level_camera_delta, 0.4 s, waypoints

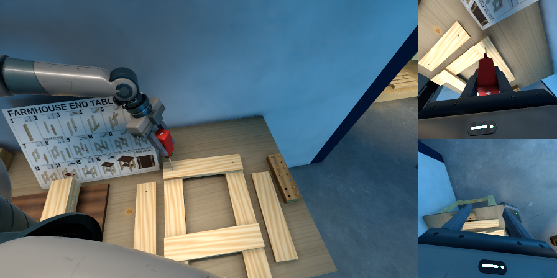R 512 431 191, 0 100 0, -12 0 -99, 94. L -146 584 408, 29 95 -10, 33 0 94, 42. Base. Head 19 53. Camera 802, 0 80 60, 100 0 0

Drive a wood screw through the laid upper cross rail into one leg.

R500500501500500500500 L498505498499500501490 B500500500
